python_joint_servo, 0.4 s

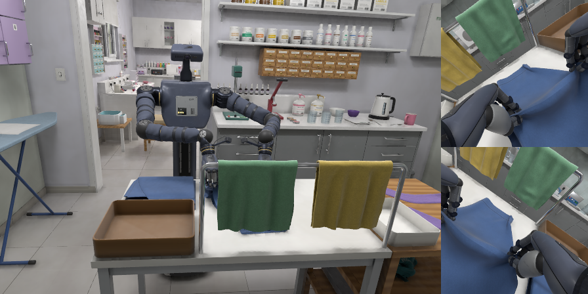R joints 69 1 -77 68 32 -69 71, 645 102 84, 4 14 -99, 100 1 4, 0, tips 18 47 121, 25 57 127, 4 50 124, -12 48 122, -28 49 109. L joints 61 51 -66 84 63 -50 27, 655 286 83, 3 -14 -99, -99 13 -5, 1, tips 17 -35 124, 22 -50 126, 4 -52 124, -13 -48 122, -28 -49 110. Torso joints 680. Base. Camera 1727 -93 614, -93 18 -31, 17 98 4
right.servo_j([1.197, 0.017, -1.347, 1.182, 0.560, -1.212, 1.240])
right.gripper.move(0.000)
right.move_thumb(0.018, 0.047, 0.121)
right.move_index(0.025, 0.057, 0.127)
right.move_middle(0.004, 0.050, 0.124)
right.move_ring(-0.012, 0.048, 0.122)
right.move_little(-0.028, 0.049, 0.109)
left.servo_j([1.066, 0.897, -1.148, 1.458, 1.092, -0.865, 0.472])
left.gripper.move(0.001)
left.move_thumb(0.017, -0.035, 0.124)
left.move_index(0.022, -0.050, 0.126)
left.move_middle(0.004, -0.052, 0.124)
left.move_ring(-0.013, -0.048, 0.122)
left.move_little(-0.028, -0.049, 0.110)
torso.move(0.680)
base.move(0.000, 0.000, 0.000)

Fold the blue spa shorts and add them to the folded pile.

right.servo_j([1.197, 0.023, -1.376, 1.176, 0.566, -1.189, 1.258])
right.move_thumb(0.019, 0.068, 0.110)
right.move_index(0.020, 0.037, 0.118)
right.move_middle(0.004, 0.045, 0.121)
right.move_ring(-0.012, 0.047, 0.122)
left.servo_j([1.052, 0.885, -1.152, 1.436, 1.093, -0.851, 0.462])
left.gripper.move(0.000)
left.move_thumb(0.019, -0.065, 0.110)
left.move_index(0.019, -0.030, 0.116)
left.move_middle(0.004, -0.047, 0.121)
left.move_ring(-0.012, -0.047, 0.121)
